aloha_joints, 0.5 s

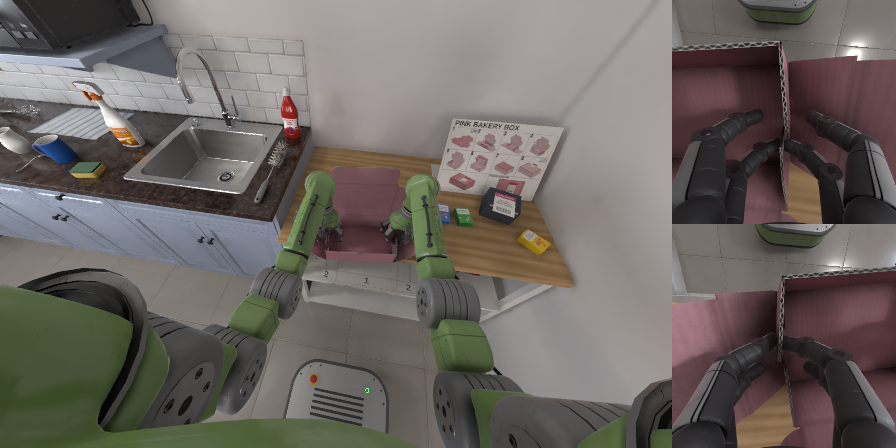R joints -6 12 54 34 50 -124 -44, 589 -118 854, -1 11 -99, -6 99 11, 0, tips 19 -13 148, 18 2 140, -18 31 147, -18 -31 147. L joints -7 10 41 56 54 -135 -28, 565 122 845, 0 -7 -100, -6 100 -7, 46, tips 18 31 146, 18 -31 147, -18 -8 145, -18 6 144. Torso joints 700. Base. Camera 107 13 1539, 60 10 -80, 17 -99 0
[-0.122, 0.176, 0.715, 0.976, 0.946, -2.353, -0.491, 0.36, 0.018, 0.031, 0.146, 0.018, -0.031, 0.147, -0.018, -0.008, 0.145, -0.018, 0.006, 0.144, -0.101, 0.218, 0.938, 0.591, 0.867, -2.165, -0.761, 0.00, 0.019, -0.013, 0.148, 0.018, 0.002, 0.140, -0.018, 0.031, 0.147, -0.018, -0.031, 0.147, 0.700, 0.000, 0.000, 0.000]

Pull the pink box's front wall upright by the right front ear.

[-0.122, 0.182, 0.709, 0.970, 0.946, -2.351, -0.494, 0.11, 0.018, 0.012, 0.147, 0.018, -0.014, 0.144, -0.018, 0.006, 0.137, -0.018, -0.009, 0.135, -0.100, 0.206, 0.933, 0.601, 0.859, -2.151, -0.770, 0.00, 0.018, 0.003, 0.142, 0.018, -0.010, 0.133, -0.018, 0.031, 0.147, -0.018, -0.031, 0.147, 0.700, 0.000, 0.000, 0.000]
